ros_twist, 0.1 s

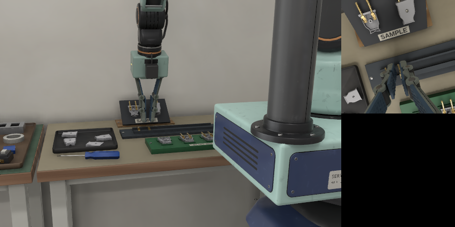R 552 190 907, 21 -1 -98, -3 -100 0, 11. Base. Camera -486 393 1179, 94 -24 -25, -25 -97 1

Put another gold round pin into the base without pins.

twist: {linear: {x: 0.000, y: 0.002, z: -0.060}, angular: {x: 0.00, y: 0.01, z: 0.18}}
gripper: {position: 0.011}
cmd_vel: {linear: {x: 0.000, y: 0.000}, angular: {z: 0.00}}
